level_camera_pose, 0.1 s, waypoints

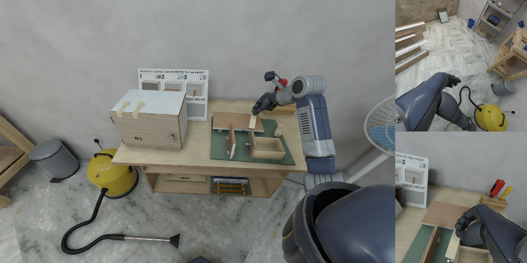R 257 389 543, -42 90 9, 29 4 96, 0, tips 15 42 124, 24 53 125, 6 53 125, -10 43 55, -22 42 51. L -510 309 46, -32 62 72, 67 -39 63, 96, tips 15 12 123, 21 -106 124, 4 -106 125, -13 -107 122, -28 -104 102. Base. Head -20 43. Camera 597, 0 68 73, 100 0 0
R564597386458590509529504596000t500500500i500500500m500500500r500500500l500500500 L373577262468562572567461563096t500500500i500500500m500500500r500500500l500500500 B500500500 E500500

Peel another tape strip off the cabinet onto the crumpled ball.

R582602390459591509528503596000t502515494i499493497m499493496 L372577262 E501500
